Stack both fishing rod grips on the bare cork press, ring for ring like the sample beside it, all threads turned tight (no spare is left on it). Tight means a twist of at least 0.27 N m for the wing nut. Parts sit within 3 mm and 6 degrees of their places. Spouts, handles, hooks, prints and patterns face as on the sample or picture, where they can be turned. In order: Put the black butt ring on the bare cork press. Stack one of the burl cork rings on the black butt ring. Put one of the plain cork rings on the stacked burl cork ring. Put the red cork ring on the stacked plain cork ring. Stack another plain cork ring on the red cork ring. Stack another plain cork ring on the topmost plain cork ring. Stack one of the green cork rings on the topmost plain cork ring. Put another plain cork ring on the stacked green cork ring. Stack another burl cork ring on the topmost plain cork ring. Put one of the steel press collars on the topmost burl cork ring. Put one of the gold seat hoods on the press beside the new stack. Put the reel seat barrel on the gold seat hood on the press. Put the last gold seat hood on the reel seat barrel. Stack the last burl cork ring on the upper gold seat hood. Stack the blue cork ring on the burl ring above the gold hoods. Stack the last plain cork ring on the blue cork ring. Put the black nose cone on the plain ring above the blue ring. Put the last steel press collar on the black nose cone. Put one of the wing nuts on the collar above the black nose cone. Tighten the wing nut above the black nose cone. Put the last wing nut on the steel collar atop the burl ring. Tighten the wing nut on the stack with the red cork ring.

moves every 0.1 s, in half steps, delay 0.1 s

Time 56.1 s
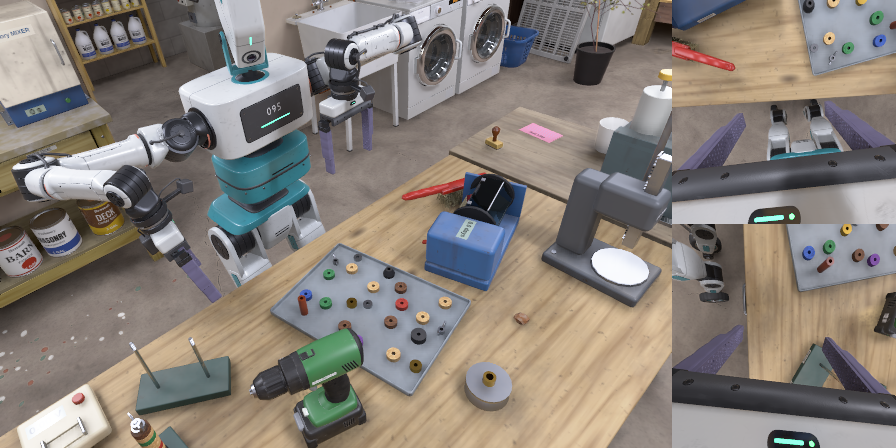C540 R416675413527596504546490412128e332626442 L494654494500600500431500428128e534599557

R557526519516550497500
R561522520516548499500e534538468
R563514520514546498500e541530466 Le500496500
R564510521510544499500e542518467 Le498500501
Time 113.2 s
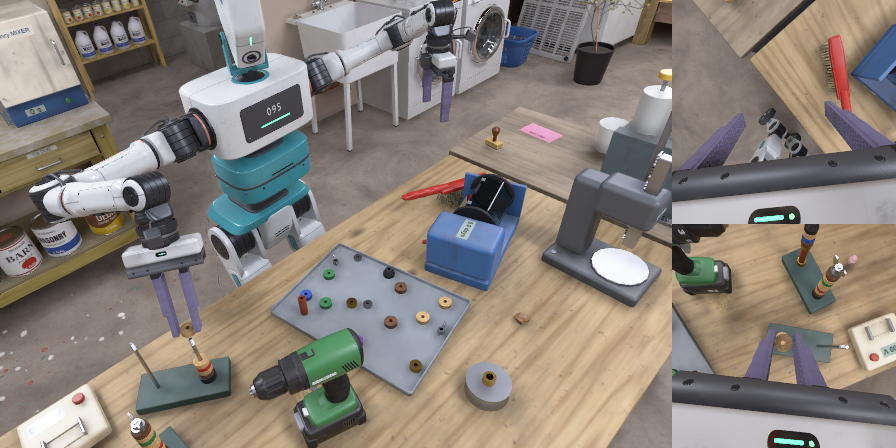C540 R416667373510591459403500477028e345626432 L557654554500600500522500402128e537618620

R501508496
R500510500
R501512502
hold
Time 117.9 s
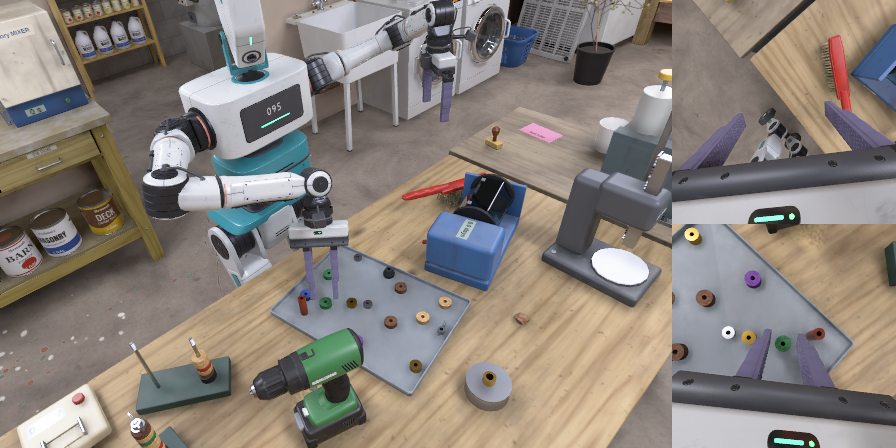C540 R475699419500591458400500501041e406622423 L557654554500600500522500402128e537618620

R498528501
R497532499
R500528500
R500518500
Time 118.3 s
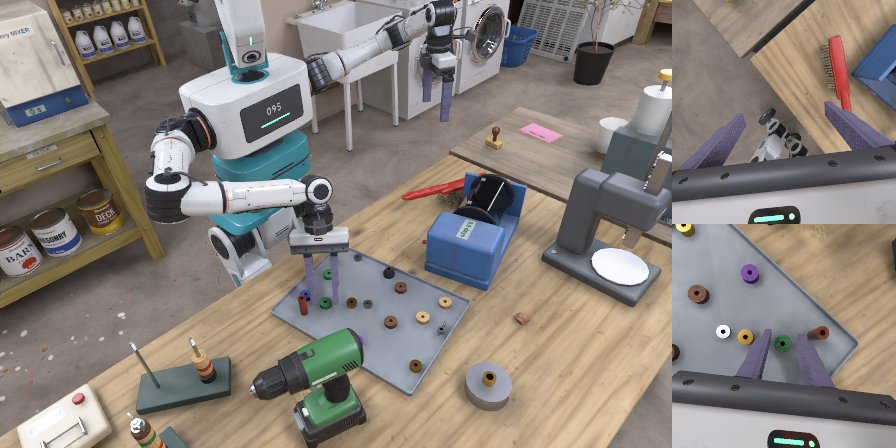C540 R475705419499591458400500501041e406625423 L557654554500600500522500402128e537618620

hold
hold
R500500500500500500483
hold
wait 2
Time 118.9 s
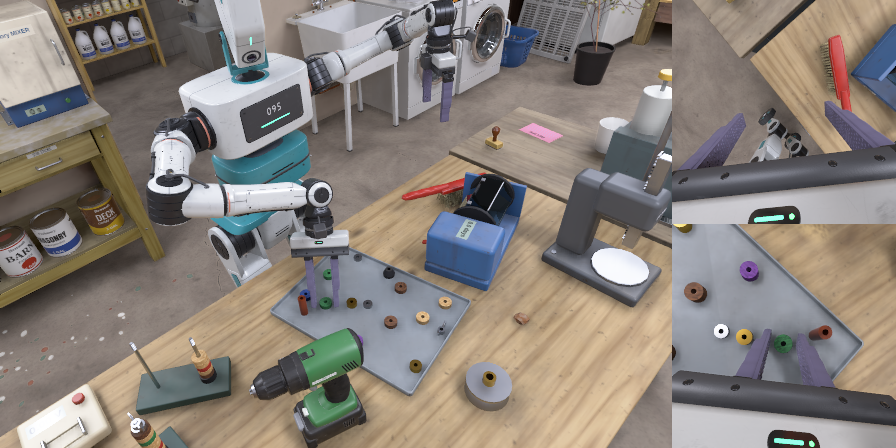C540 R475706419500591458400500501041e406625423 L557654554500600500522500402128e537618620

hold
hold
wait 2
R498474501
R495446497
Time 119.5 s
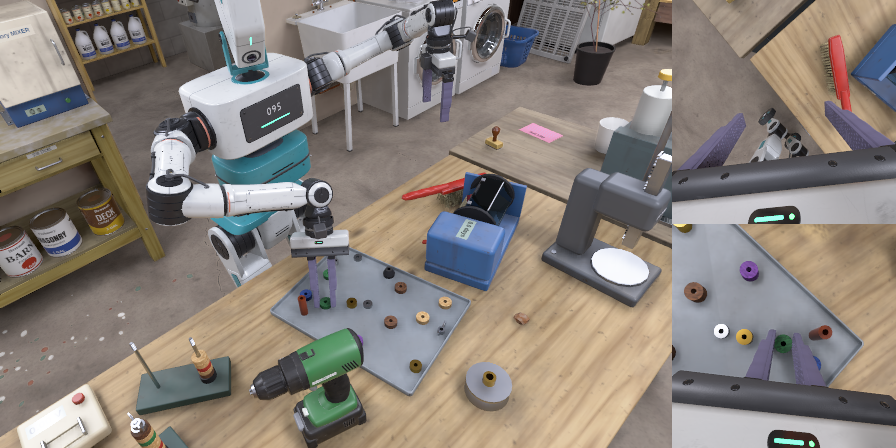C540 R475706419500591458400500501027e406625423 L557654554500600500522500402128e537618620

R481428487500498500500
R462422474500494500500
R449424466500492500500
R442428462501494502500
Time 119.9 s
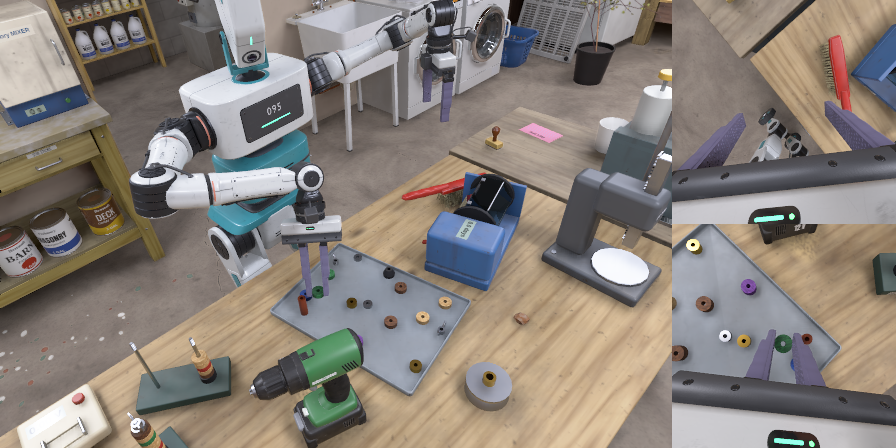C540 R469689415501591458400501498027e394618421 L557654554500600500522500402128e537618620

R441430460501494502500e425476503
R440432458500492500500e420480507
R436434458500492500500
R435434456500494500500
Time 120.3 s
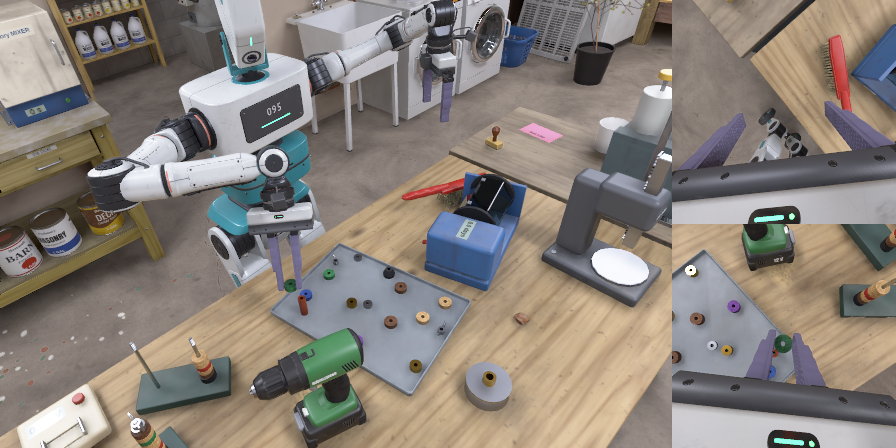C540 R456674406504591458400501492027e376614422 L557654554500600500522500402128e537618620

R435438456501494502500
R433440456499494503500
R430444453498492501500
R428452452500492500500
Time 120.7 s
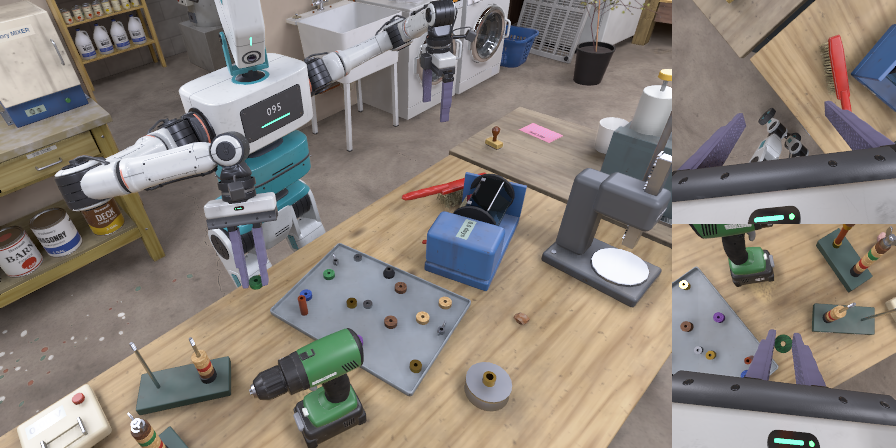C540 R441660396506591458401500487027e362615425 L557654554500600500522500402128e537618620

R425470449501494502500
R422492447498494501500
R425524451498492501500
R435548456498492501500
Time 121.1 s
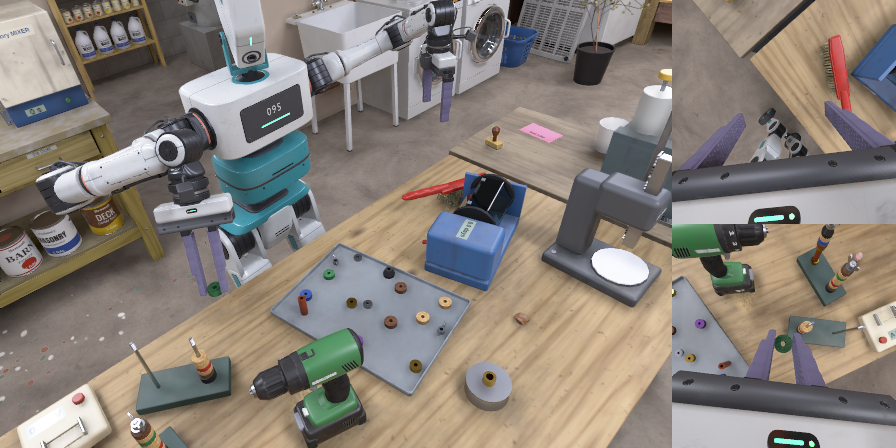C540 R424655384509591459402501481027e349622430 L557654554500600500522500402128e537618620

R452554467498494501500
R468544479498496501500
R484524488
hold
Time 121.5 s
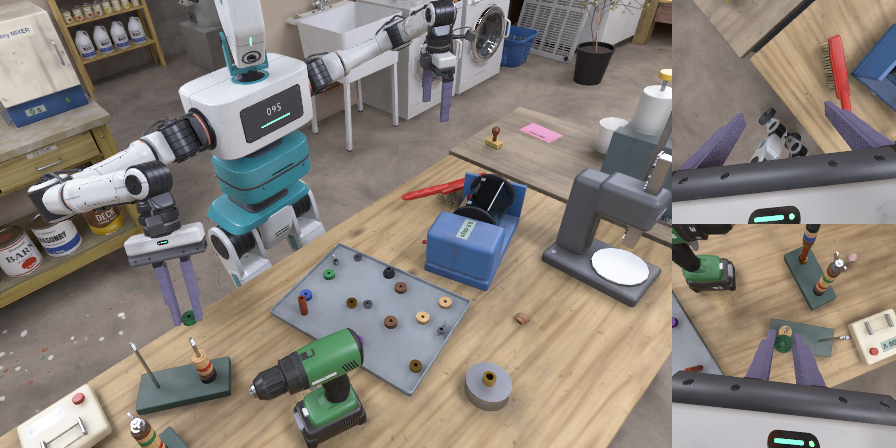C540 R415666378510590459403500477027e342627433 L557654554500600500522500402128e537618620

R500500500
hold
R502500499
R505502488
R505506475
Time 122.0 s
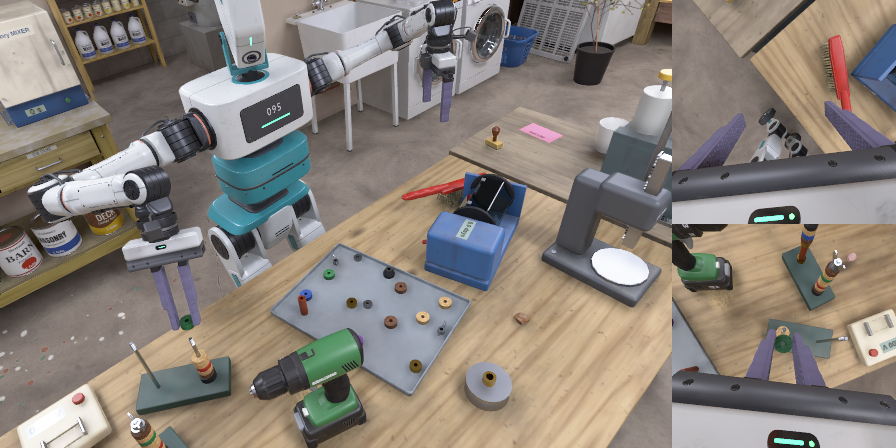C540 R415666377510590458403500477027e342627433 L557654554500600500522500402128e537618620

R507508470503500501500
R507506475
R504506486
R501508496
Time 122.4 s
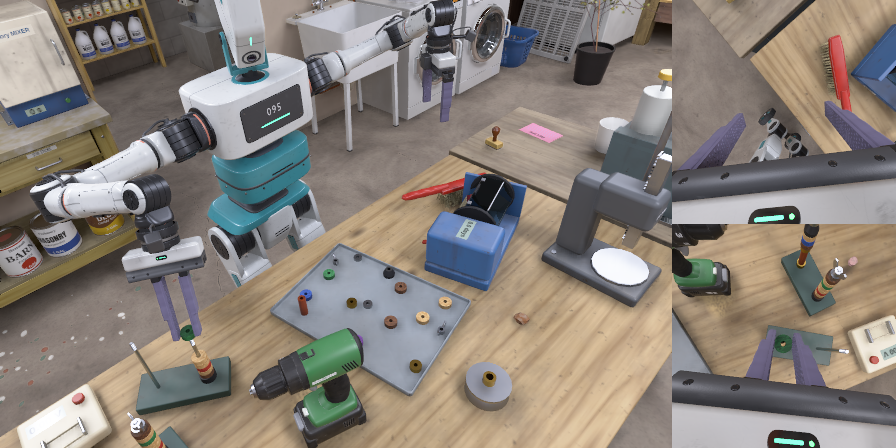C540 R416667372509591460403500477027e345626431 L557654554500600500522500402128e537618620

R500510500
R500512500
hold
hold
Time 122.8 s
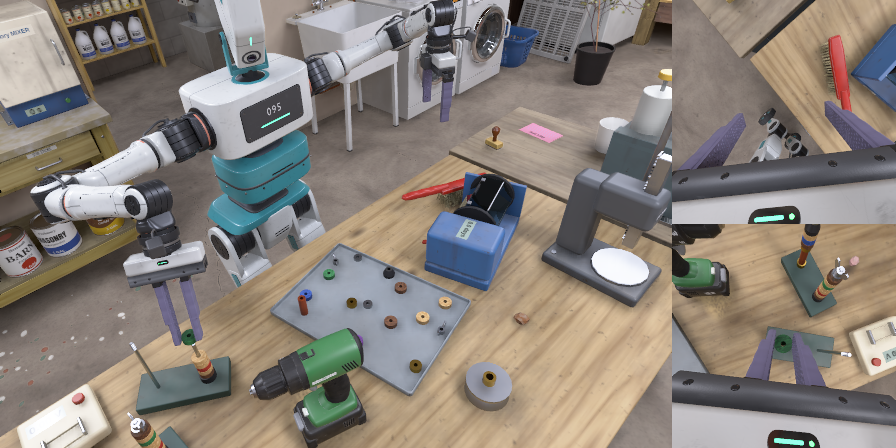C540 R416669371509591459403500477027e345627431 L557654554500600500522500402128e537618620

R500500500
hold
R500504500
R500514500
R500528500
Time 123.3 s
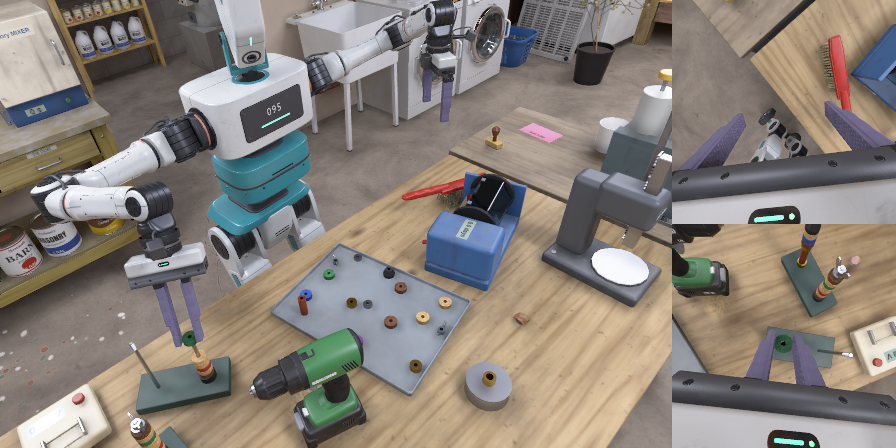C540 R416671371510591459403500477027e345627432 L557654554500600500522500402128e537618620

R500542500
R500548500
R498556501
R499544498502498499513
